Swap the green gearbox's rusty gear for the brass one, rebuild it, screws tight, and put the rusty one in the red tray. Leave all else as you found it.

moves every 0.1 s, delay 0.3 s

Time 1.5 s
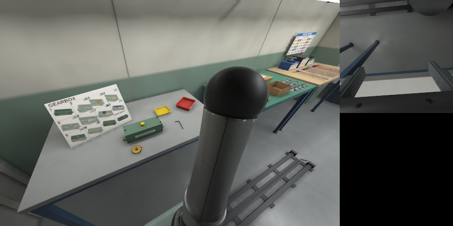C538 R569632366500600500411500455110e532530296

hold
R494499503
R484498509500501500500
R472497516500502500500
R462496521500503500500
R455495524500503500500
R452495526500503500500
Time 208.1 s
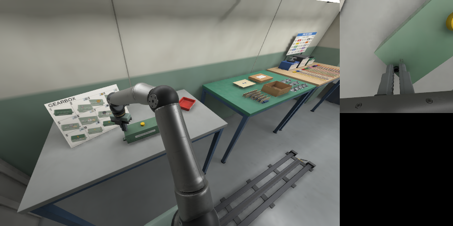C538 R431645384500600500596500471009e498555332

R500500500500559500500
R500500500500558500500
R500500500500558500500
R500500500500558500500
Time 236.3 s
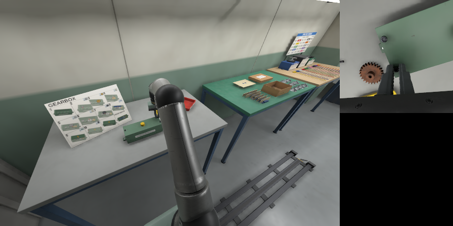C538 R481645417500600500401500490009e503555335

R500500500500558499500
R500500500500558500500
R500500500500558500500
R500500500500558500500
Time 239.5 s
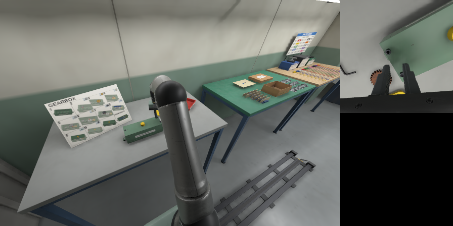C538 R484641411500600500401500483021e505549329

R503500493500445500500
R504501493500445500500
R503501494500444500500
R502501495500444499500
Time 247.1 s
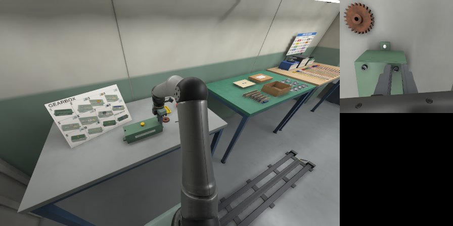C538 R487645404500600500564500423016e520547329

R500501500500459501500
R500500500500483501500
hold
hold
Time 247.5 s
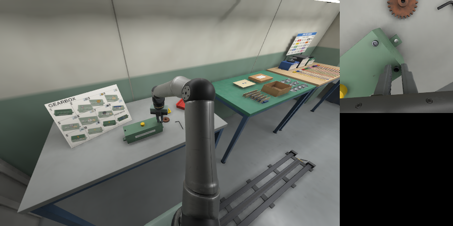C538 R487645404500600500600500498016e526549332

R500500500500501500484
hold
hold
hold
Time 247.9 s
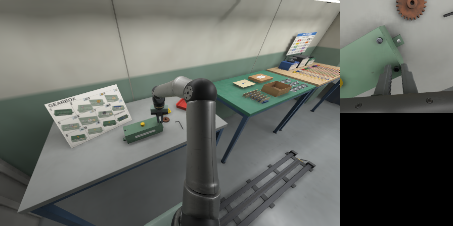C538 R487645404500600500600500506013e528549332

hold
R500501500500518500500
R500501500500542500500
R500501500500555500500
R500501500500558500500
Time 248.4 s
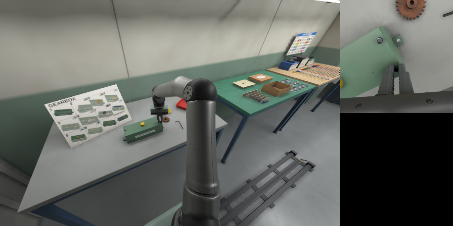C538 R487645404500600500600500501008e528549332

R500501500499558500500
R500501500499558500500
R500501500500558499500
R501501500500558499500
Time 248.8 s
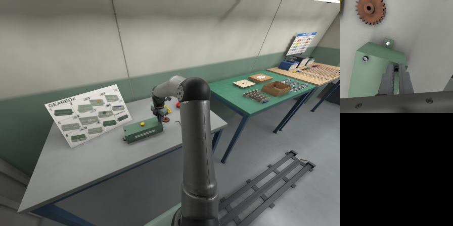C538 R487645404499600500568501427008e522547330

R501501500500558500500
R501501500500559500500
R500501499499559500500
R500501499499558500500
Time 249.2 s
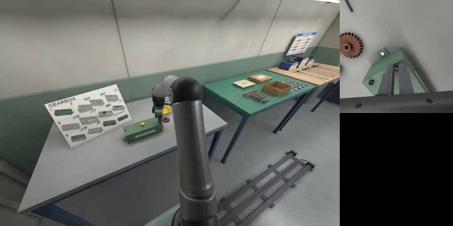C538 R487645404500600500486500401008e516546328

R500501499499558500500
R500501499500558500500
R500501499500558500500
R500501499499558500500
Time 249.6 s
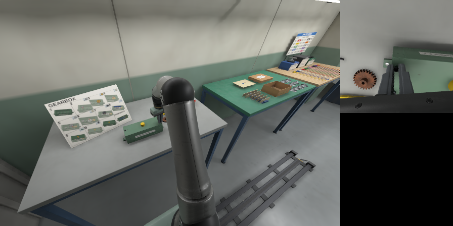C538 R487645404500600500414500449008e509546326

R500501499499559500500
R500501499499559500500
R500501499500558500500
R500501499500558500500
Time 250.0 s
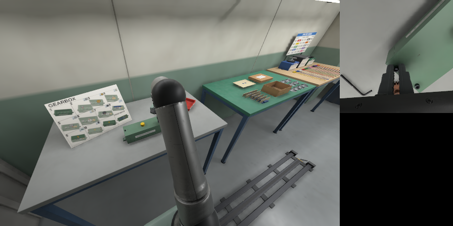C538 R487645404500600500406500535008e503546324

R500501499500558500500
R500501500499558500500
R500501500499558500500
R500501500500558500500
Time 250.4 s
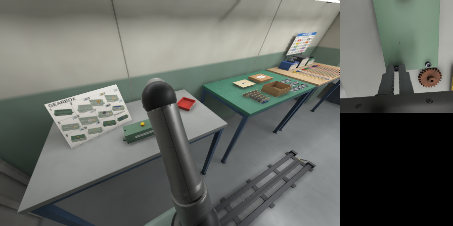C538 R487645404500600500469500595008e497547323

R500501500500559500500
R500501500500558499500
R500500500500540499500
R500500500500516500510
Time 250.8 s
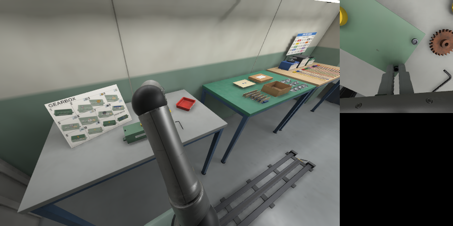C538 R487645404499600500555500583008e490550321

R500500500500504500508
R500500500500499500500
R500501500500481500500
R500500500500458500500
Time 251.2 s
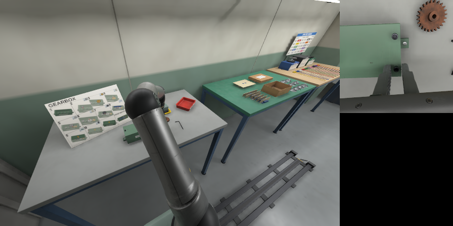C538 R487645404500600500588500548017e485552321

R500500500500445500500
R500500500500442500500
R500500500500442500500
R500500500500442500500
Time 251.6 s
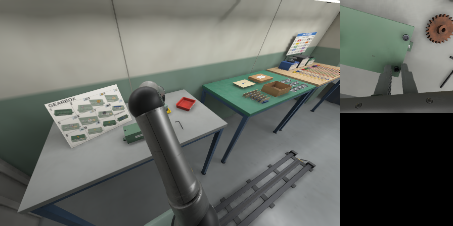C538 R487645404500600500560500580016e487551321

R500499500500441501500
R500500500500441501500
R500500500500442500500
R500500500500442500500
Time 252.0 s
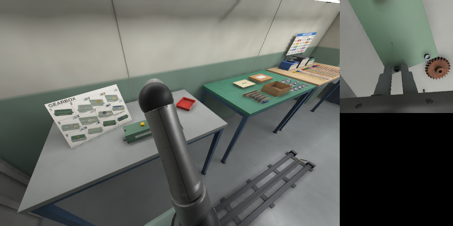C538 R487645404500600500475500597016e494548322

R500500500500442500500
R500500500500442500500
R500500500500441500500
R500500501500441500500
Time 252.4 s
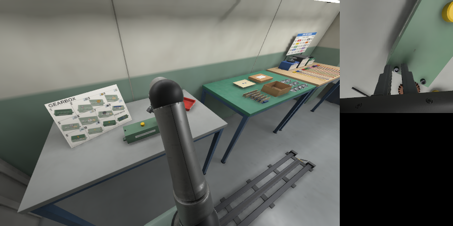C538 R487645404500600500409500541016e501547324

R500500500500442500500
R500500500500442500500
R500500500500442500500
R500500500500442500500
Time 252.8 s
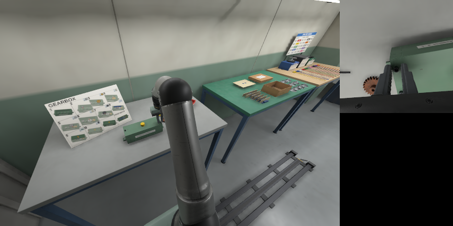C538 R487645404500600500411500454016e508546326

R500500500500441500500
R500500500500442500500
R500500500500442500500
R500500500500441500500
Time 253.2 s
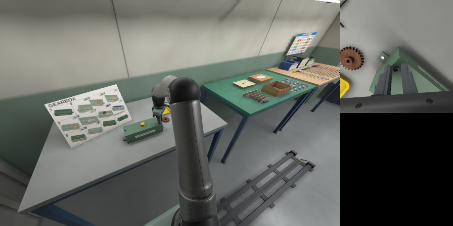C538 R487645404500600500480500402016e514546328

R500501500500442500500
R500500500500442500500
R500500500500442500500
R500500500500443500500
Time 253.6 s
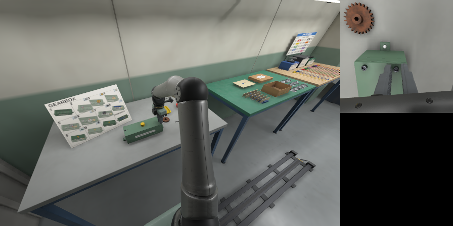C538 R487645404500600500564500423016e520547330

R500500500500459500500
R500500500500483501500
hold
hold
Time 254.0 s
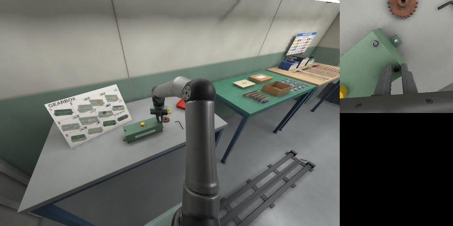C538 R487645404500600500600500498016e527549332

R500500500500501500484
hold
hold
hold
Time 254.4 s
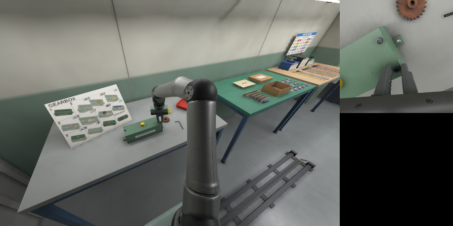C538 R487645404500600500600500505016e528549332

hold
R500500500500517500500
R500500500500542500500
R500500500500555500500
R500500500499558500500
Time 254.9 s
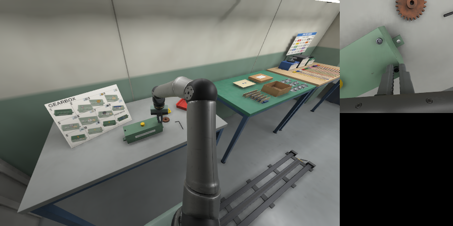C538 R487645404500600500600500501009e528549332

R500500500499558500500
R500500500500558499500
R500500500500559499500
R500500500500559500500
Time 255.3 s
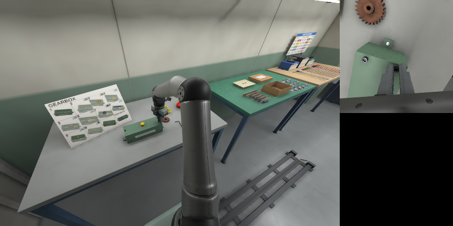C538 R487645404499600500569500427009e523548330

R500500500500558500500
R500500500499558500500
R500500500499558500500
R500500500500558500500
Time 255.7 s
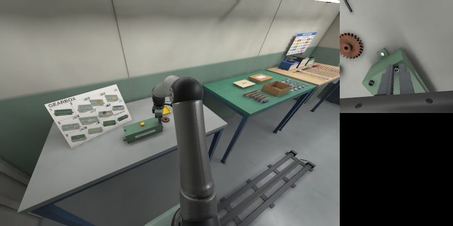C538 R487645404500600500486500401009e516546328

R500500500500559500500
R500500500500558500500
R500500500500558500500
R500500500500558500500
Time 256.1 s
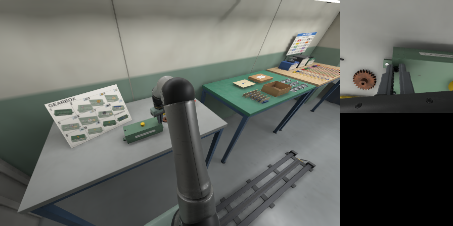C538 R487645404500600500414500449009e510546326

R500500500499559500500
R500500500499559500500
R500500500500558500500
R500500500500558499500
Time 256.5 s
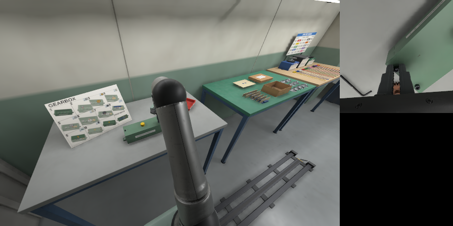C538 R487645404499600500406499535009e503546324

R500500500500558499500
R500500500500559500500
R500500500500558500500
R500500500500558500500
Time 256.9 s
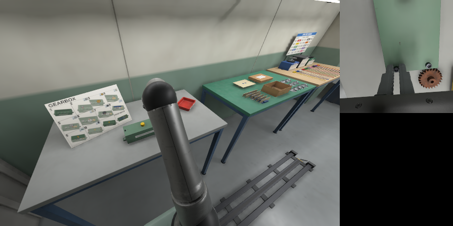C538 R487645404500600500469500595009e497548323

R500500500500558500500
R500500500500558499500
R500500500500541499500
R500500500500516500510
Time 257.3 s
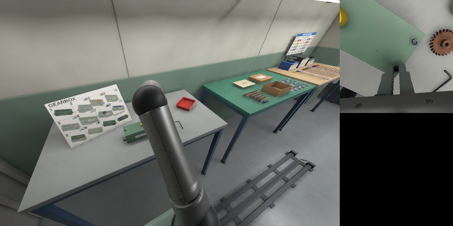C538 R487645404499600500555501583009e490550322

R500500500500503500507
R500500500500499500500
R500500500500482500500
R501500500500458500500
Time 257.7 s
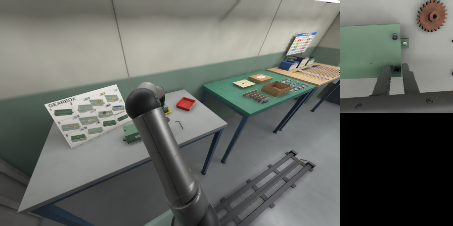C538 R487645404500600500587501548018e485552321

R501500500501445500500
R500500500501442500500
R499500500500442500500
R500500500500441500500
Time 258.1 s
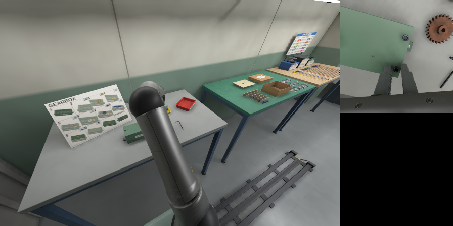C538 R487645404500600500560500580016e488551321

R500499500500441500500
R500500499500442500500
R500500500500442500500
R501500500500442500500
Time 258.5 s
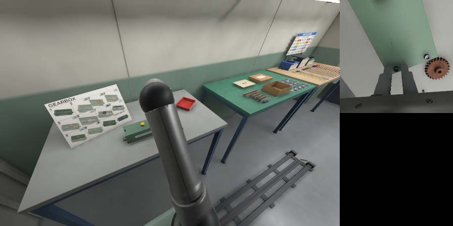C538 R487645404500600500475500597016e495548322

R500500500500442500500
R500500500500441500500
R500500500500441500500
R500500500500442500500
